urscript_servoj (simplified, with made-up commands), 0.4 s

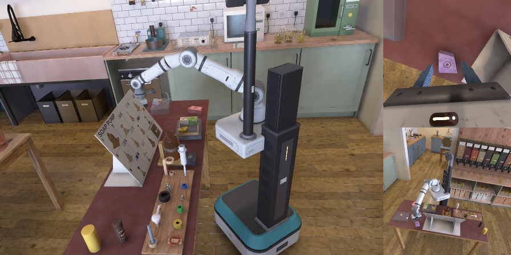R joints -46 55 64 0 61 142, 538 496 79, -1 0 -100, -99 10 1, 65. Torso joints 526. Base. Camera -957 899 850, 77 -38 -51, -49 -87 -9
servoj([-0.8029, 0.9597, 1.1233, 0.0034, 1.0644, 2.4727])
rq_move(105)
set_torso([0.526])
set_base([0.000, 0.000, 0.0000])

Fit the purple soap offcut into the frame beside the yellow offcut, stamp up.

servoj([-0.8015, 0.9741, 1.1262, 0.0045, 1.0463, 2.4682])
set_base([0.000, 0.000, 0.0006])
